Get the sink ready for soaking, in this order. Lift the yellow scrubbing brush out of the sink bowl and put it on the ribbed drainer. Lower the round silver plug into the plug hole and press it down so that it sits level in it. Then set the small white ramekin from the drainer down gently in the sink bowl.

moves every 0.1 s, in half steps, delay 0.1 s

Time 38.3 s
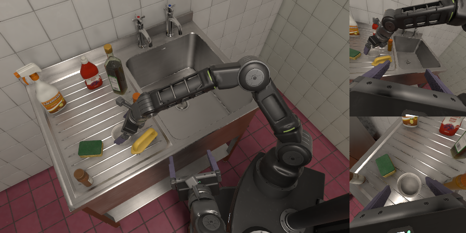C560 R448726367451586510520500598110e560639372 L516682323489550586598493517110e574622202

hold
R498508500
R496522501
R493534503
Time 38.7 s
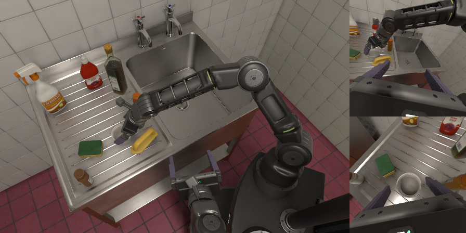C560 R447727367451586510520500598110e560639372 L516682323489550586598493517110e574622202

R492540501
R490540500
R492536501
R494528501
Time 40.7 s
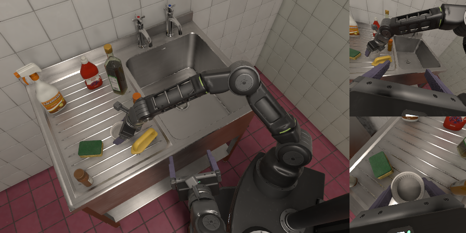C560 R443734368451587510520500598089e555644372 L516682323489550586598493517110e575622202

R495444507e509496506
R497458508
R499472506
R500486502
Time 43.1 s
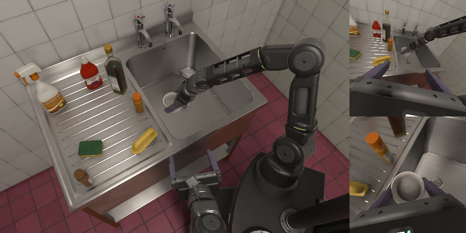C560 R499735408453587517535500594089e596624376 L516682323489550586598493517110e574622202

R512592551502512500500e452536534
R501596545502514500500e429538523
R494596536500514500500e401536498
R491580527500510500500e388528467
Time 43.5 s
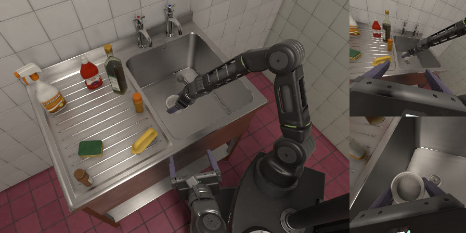C560 R501757419455587521544501590089e585632383 L516682323489550586598493517110e574622202

R490558521502508500500e395526452
R489546518502508500500e414530459
R487554518502510500500e422544471
R485578518502512500500e413568475
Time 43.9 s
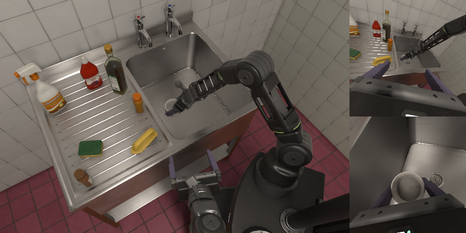C560 R499771424457587524550501587089e564639377 L516682323489550586598493517110e574622202

R483596517502516500500e411588475
R483602515502516500500e419596474
R486596510502516500500
R491584503500514502500
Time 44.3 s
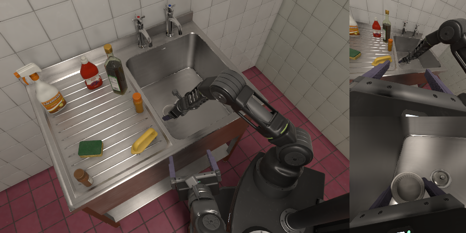C560 R495793428460587529559500581089e546657373 L515682323489550586598493517110e574622202

R496568499500510502500
R500550498500506500500
R502532498
R502518498
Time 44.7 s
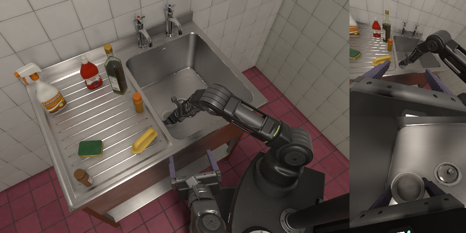C560 R494807428462587532564500577089e539672370 L516682323489550586598493517110e574622202

R502512498
R502510500
R502508500
hold
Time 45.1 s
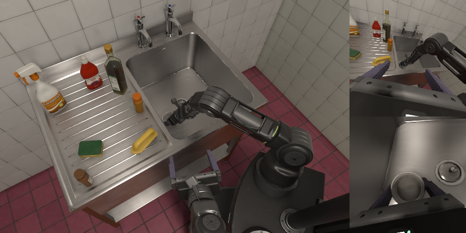C560 R494809428462587532564500577089e538676370 L516682323489550586598493517110e574622202

hold
R502504498500500500521
hold
hold
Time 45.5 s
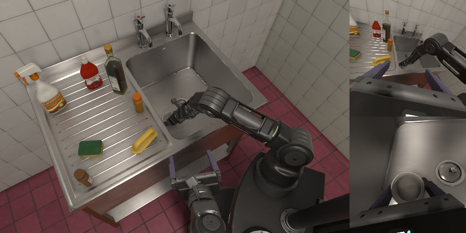C560 R494810428462587532564500577092e538676370 L516682323489550586598493517110e574622202

hold
hold
hold
R500496498
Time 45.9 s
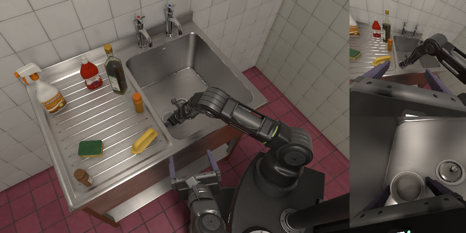C560 R494810428462587532564500577110e538676370 L516682323489550586598493517110e574622202

R500486498
R502470500
R504450501
R504428499
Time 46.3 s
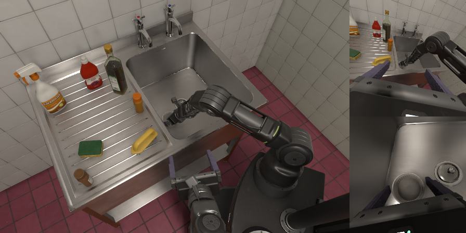C560 R495806428462587532564500577110e538674370 L516682323489550586598493517110e574622202

R509410497e527420496
R514400498e539410496
R520396499e556406507
R524394500e571406514
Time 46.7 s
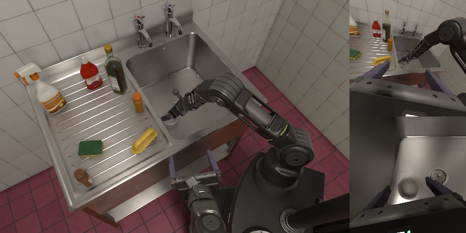C560 R497786428461587532564500577110e544657369 L516682323489550586598493517110e574622202

R524394500e584412516
R527396498e596420520
R525406498
R520418499
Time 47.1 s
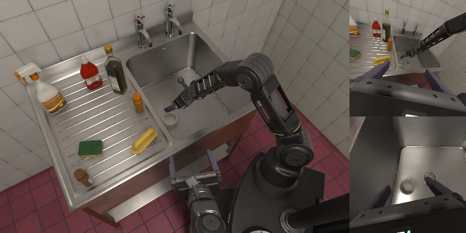C560 R502763428461587532564500577110e562637372 L516682323489550586598493517110e574622202

R516438501
R512458500
R506480499
R502492498
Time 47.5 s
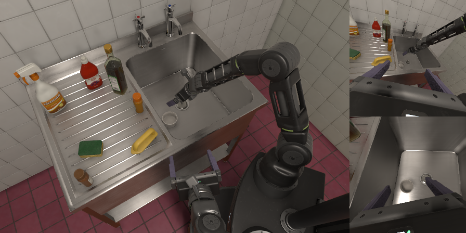C560 R505752428462587532564500577110e578629376 L516682323489550586598493517110e574622202

hold
hold
hold
hold
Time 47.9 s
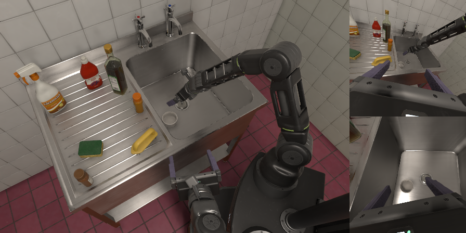C560 R505751428462587532564500577110e579629376 L516682323489550586598493517110e574622202

R500500498
hold
hold
R502498498
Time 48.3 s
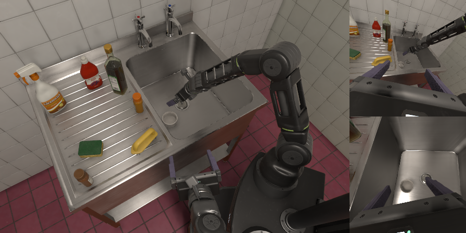C560 R505752428462587532564500577110e579629376 L516682323489550586598493517110e574622202

hold
hold
hold
hold
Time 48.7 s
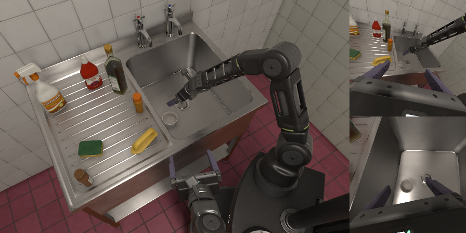C560 R505752428462587532564500577110e579629376 L516682323489550586598493517110e574622202

hold
hold
hold
hold
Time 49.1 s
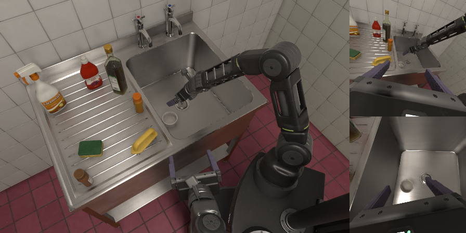C560 R505752428462587532564500577110e579629376 L516682323489550586598493517110e574622202

hold
hold
hold
hold
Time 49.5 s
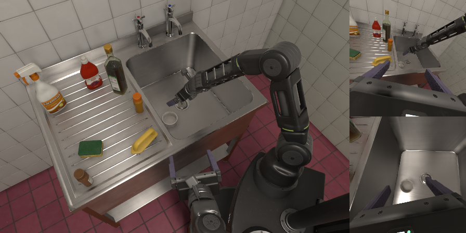C560 R505752428462587532564500577110e579629376 L516682323489550586598493517110e574622202

hold
hold
hold
hold
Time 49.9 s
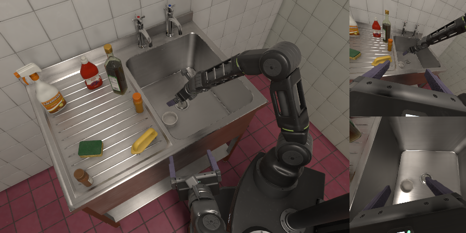C560 R505752428462587532564500577110e579629376 L516682323489550586598493517110e574622202

done
